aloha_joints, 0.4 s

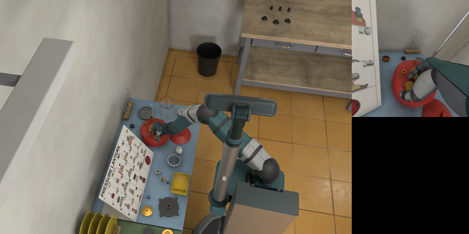R joints -61 64 90 -14 28, 348 579 90, -19 23 -95, 77 63 0, 25, tips 15 19 124, 15 75 125, 7 43 74. Torso joints 785. Base. Camera -653 230 1763, 57 13 -81, 21 -98 0
[-1.064, 1.113, 1.572, -0.252, 0.481, 0.26, 0.015, 0.019, 0.124, 0.015, 0.075, 0.125, 0.007, 0.043, 0.074, 0.785, 0.000, 0.000, 0.000]

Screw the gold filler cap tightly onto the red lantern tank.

[-1.075, 1.110, 1.522, -0.147, 0.188, 0.26, 0.015, 0.019, 0.124, 0.015, 0.075, 0.125, 0.007, 0.043, 0.074, 0.785, 0.000, 0.000, 0.000]
